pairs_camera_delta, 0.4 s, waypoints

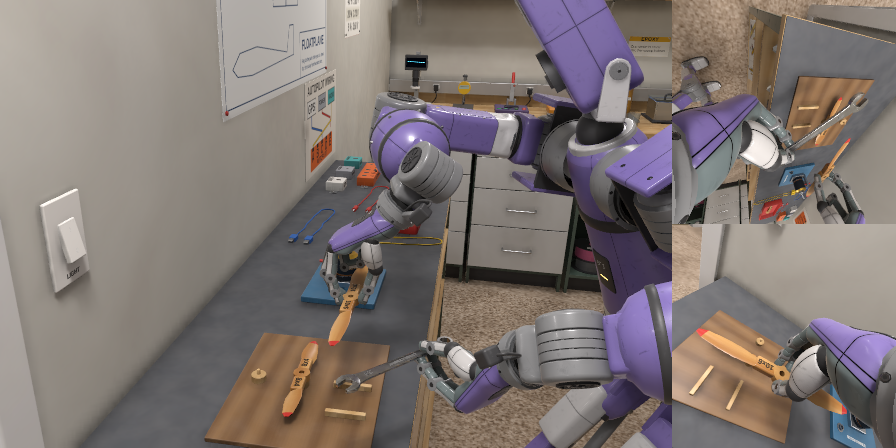R 25 107 940, -1 94 34, -97 -9 22, 18, tips 15 31 124, 25 64 127, 7 64 125, -10 38 59. L 119 167 800, -53 -30 79, 1 -94 -35, 0, tips 16 -40 124, 24 -54 125, 6 -53 124, -10 -38 58. Base. Camera 583, 1 -94 -35

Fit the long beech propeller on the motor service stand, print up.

R: position x=-2 y=-63 z=+152 rotation rx=+0.5 ry=+19.1 rz=+8.3 grip=-15 thumb thumb_x=+1 thumb_y=+15 thumb_z=-5 index index_x=-1 index_y=-6 index_z=-1 middle middle_x=+0 middle_y=-7 middle_z=-3 ring ring_x=+0 ring_y=+0 ring_z=+1 | L: position x=+0 y=-1 z=+0 rotation rx=-0.1 ry=+0.0 rz=+0.1 thumb thumb_x=+2 thumb_y=-25 thumb_z=-11 index index_x=-3 index_y=+12 index_z=-5 middle middle_x=-1 middle_y=+11 middle_z=-6 ring ring_x=+0 ring_y=+0 ring_z=+0 | base forward=+0 left=+0 turn_left=+0.0
